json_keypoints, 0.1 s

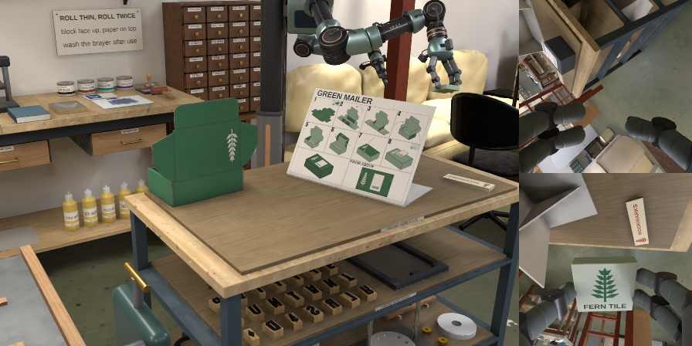R 496 -602 314, 17 -48 -86, 76 62 -20, 54, tips 0 -36 146, 12 37 147, -12 34 147. L 369 142 194, 27 -77 -58, 32 64 -70, 34, tips 0 26 129, 12 -25 130, -12 -25 130. Base. Camera 178 -2381 636, -13 93 -33, 99 14 0
{"right": {"points": [474.8, -544.6, 417.6, 467.7, -625.5, 321.7, 523.9, -579.2, 307.2], "thumb": [0.0, -36.2, 145.6], "index": [11.5, 36.8, 146.8], "middle": [-11.5, 33.5, 147.1]}, "left": {"points": [336.3, 234.5, 264.3, 377.2, 159.7, 175.7, 359.8, 125.1, 213.2], "thumb": [0.0, 25.9, 129.4], "index": [11.5, -25.0, 130.5], "middle": [-11.5, -25.2, 130.5]}, "base": [0.0, 0.0, 0.000]}

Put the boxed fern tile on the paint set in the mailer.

{"right": {"points": [468.6, -558.6, 448.9, 465.8, -640.7, 356.5, 512.1, -605.8, 343.2], "thumb": [0.0, -26.5, 144.3], "index": [11.5, 36.3, 146.8], "middle": [-11.5, 18.1, 144.1]}, "left": {"points": [336.2, 234.8, 264.3, 377.2, 160.0, 175.7, 359.8, 125.3, 213.4], "thumb": [0.0, 25.8, 129.4], "index": [11.5, -25.1, 130.7], "middle": [-11.5, -25.5, 130.1]}, "base": [0.1, 0.0, 0.000]}
